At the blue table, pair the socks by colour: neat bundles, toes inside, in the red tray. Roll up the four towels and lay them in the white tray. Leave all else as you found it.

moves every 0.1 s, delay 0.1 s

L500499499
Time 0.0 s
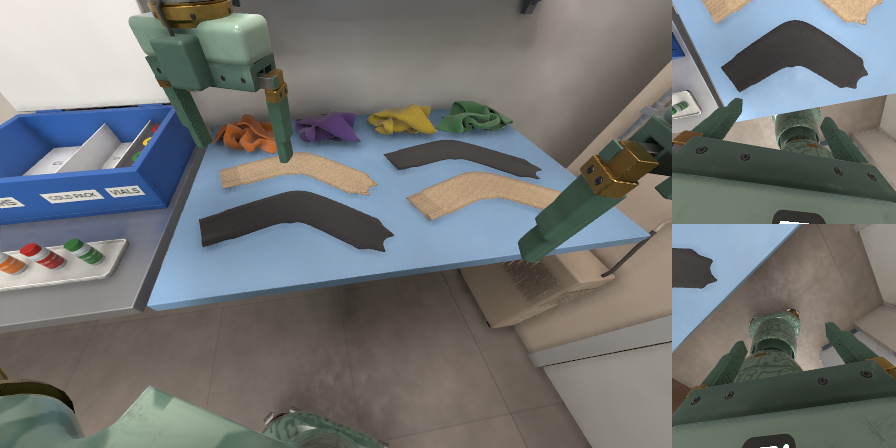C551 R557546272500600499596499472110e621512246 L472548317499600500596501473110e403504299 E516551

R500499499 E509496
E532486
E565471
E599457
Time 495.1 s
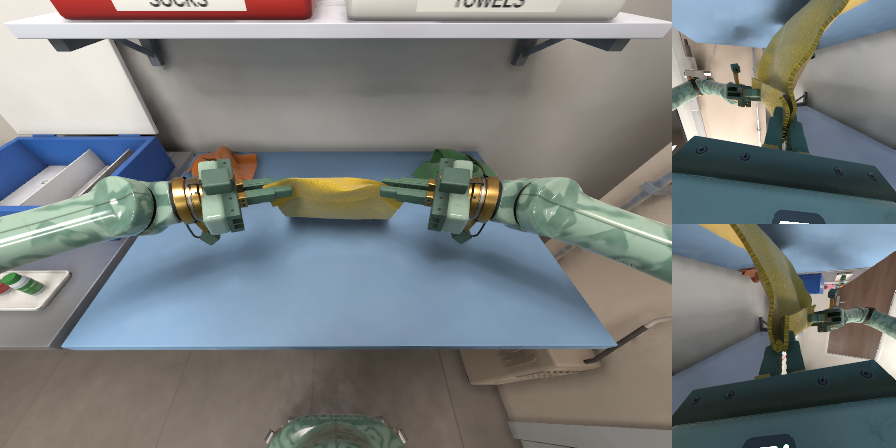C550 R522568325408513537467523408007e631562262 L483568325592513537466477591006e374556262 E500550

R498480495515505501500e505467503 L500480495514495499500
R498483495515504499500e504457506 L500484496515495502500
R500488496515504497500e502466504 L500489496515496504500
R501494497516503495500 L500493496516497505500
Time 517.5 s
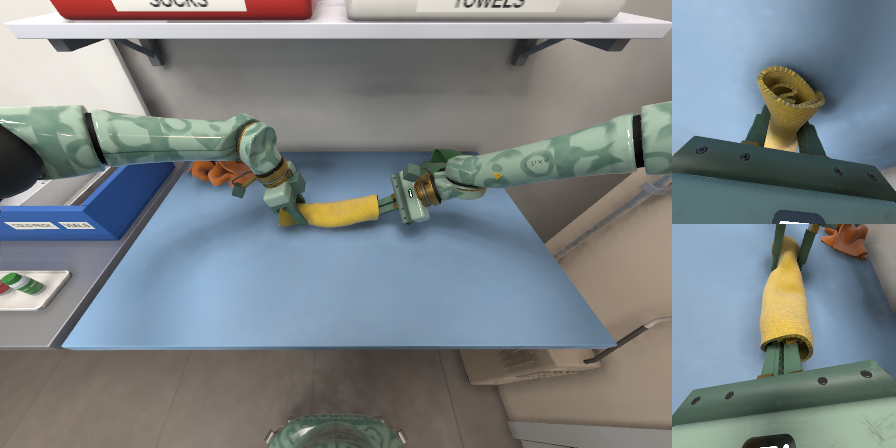C550 R521606343421560513482458589003e601526294 L483611344534594500500500600035e412536299 E500550

hold
L500500499500500500497
hold
L500500499500500500497
hold
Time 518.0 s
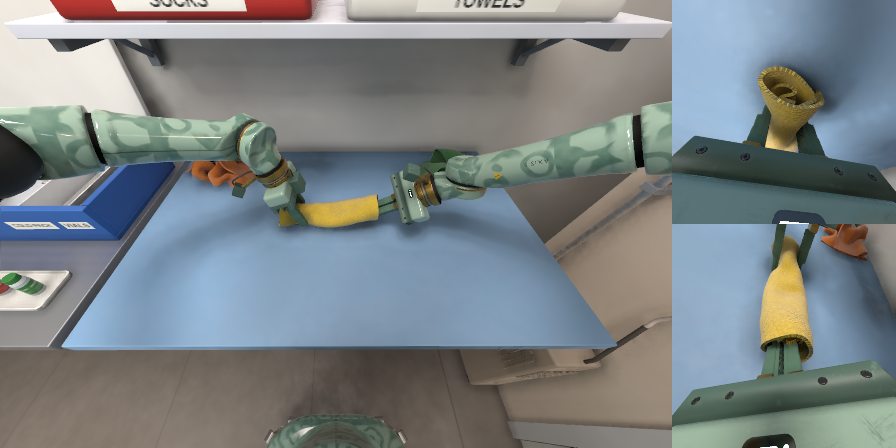C550 R521606343421560513482458589003e601526294 L483611344534594500500500600033e412536299 E500550

L500500500500500500497
hold
hold
R500499500500500500510
R500499500500500500508
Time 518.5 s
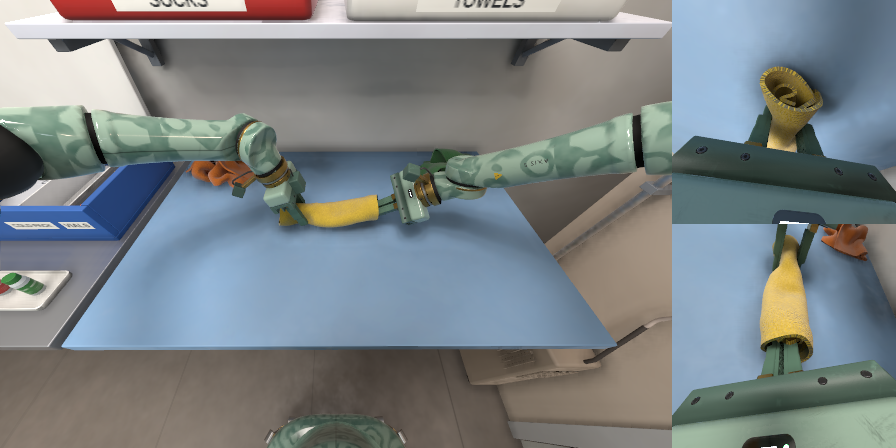C550 R521606343421560513482458589003e601526294 L483611344535594500500500600030e412536299 E500550

hold
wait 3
R501499499
R504498499
R508497498
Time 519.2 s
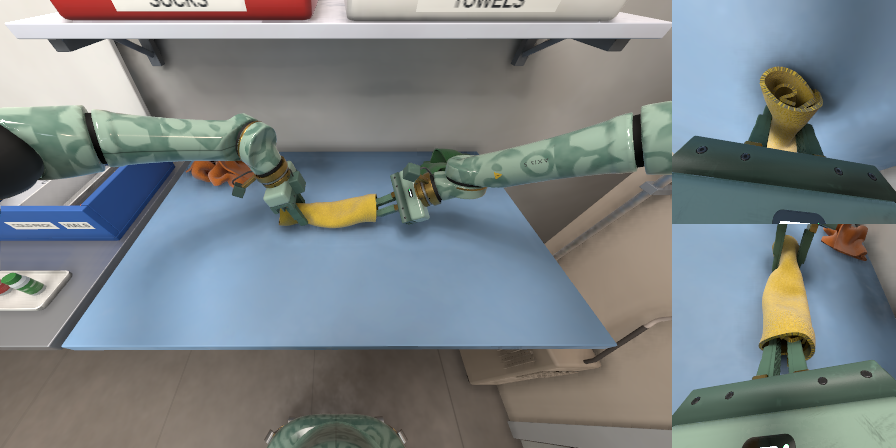C550 R522606343421560513482458589011e601526294 L483611344535594500500500600030e412536299 E500550

R512496497
R516495497
R519493497
R521492496
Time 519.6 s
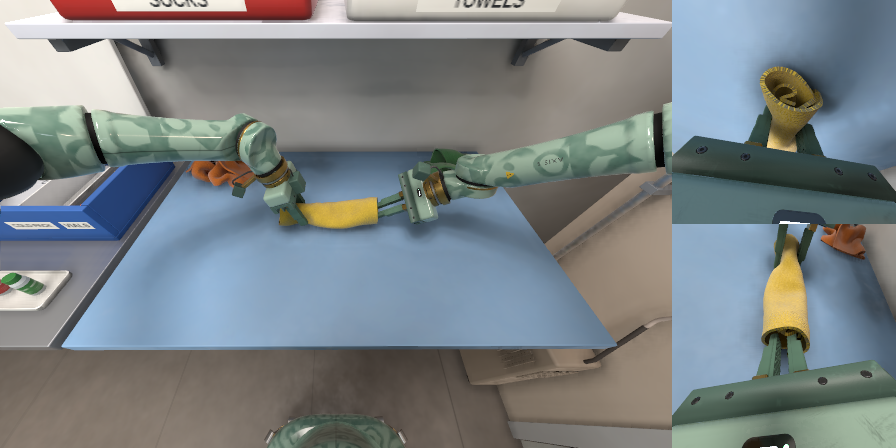C550 R525605342421560513482458589011e604524292 L483611344535594500500500600030e412536299 E500550

R522492495
R521492496e515498488
R519494497e515500488
R513495498
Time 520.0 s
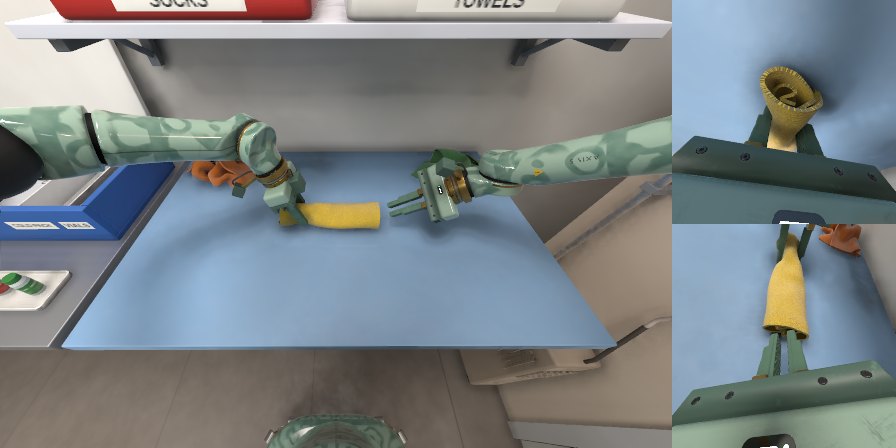C550 R534601341421560513483457589011e610522287 L483611344535594500500500600030e412536299 E500550

hold
hold
hold
hold
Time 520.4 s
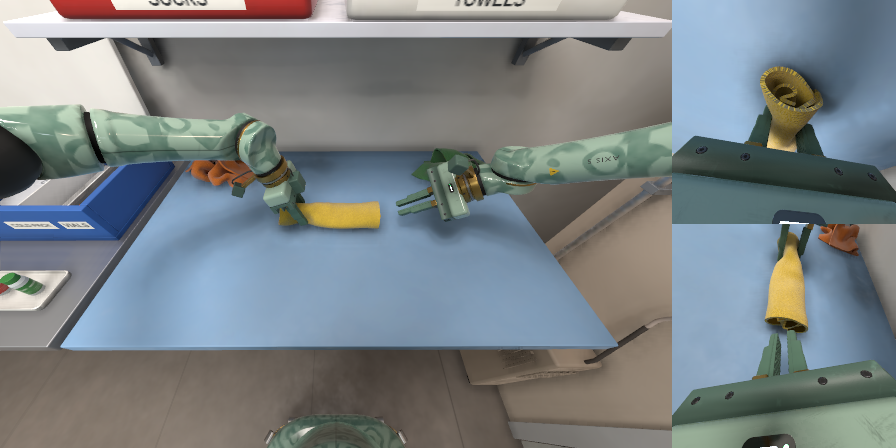C550 R539600340421560513483457589011e612522285 L483610344535594500500500600030e412536299 E500550

R498496502494509504500
R495492504489518508503
R493490506485524511500
R493489507482526512505
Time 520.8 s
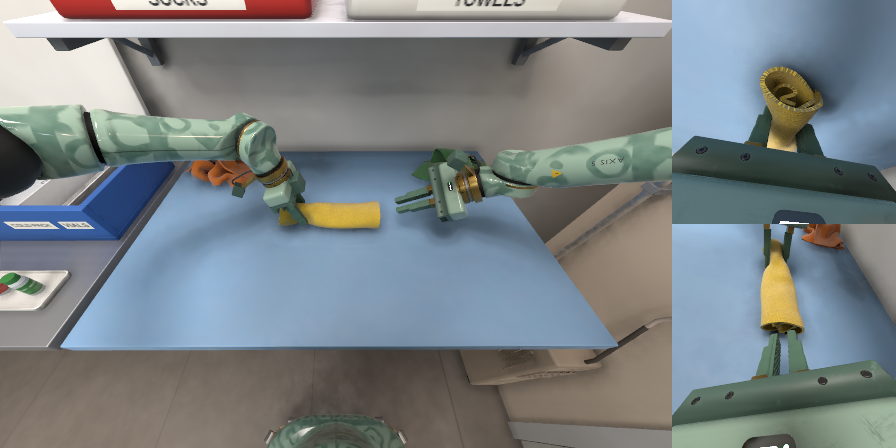C550 R537598342420556520501467594014e614522284 L483610344535594500500500600030e412536299 E500550

R493489508479528513500
R493489508477530514504
R494490508475531515500
R494490508474531516506
